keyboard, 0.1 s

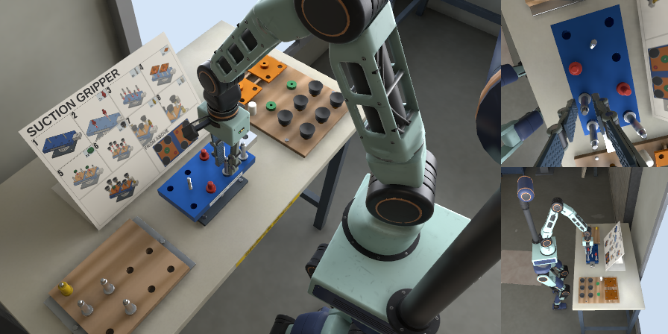R -52 863 618, 0 100 0, -78 0 63, 28. Base. Camera 1794, 0 82 57, 100 0 0

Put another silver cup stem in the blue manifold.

> r3
